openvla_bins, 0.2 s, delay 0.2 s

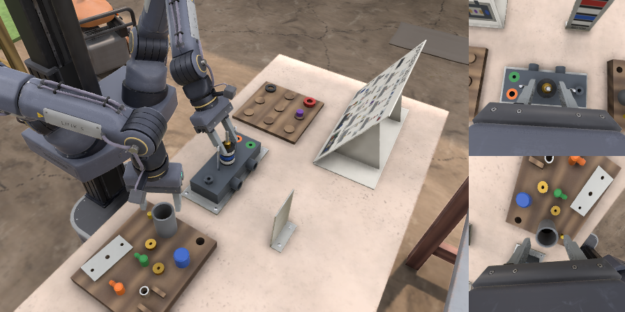R -165 109 814, -1 68 73, -100 -4 2, 66. L -18 -33 969, 41 79 46, -54 62 -58, 45. Base. Camera 806, 1 -68 -73

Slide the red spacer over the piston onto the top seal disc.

128 128 128 128 128 128 154 117 109 127 128 128 128 105 128 128 128
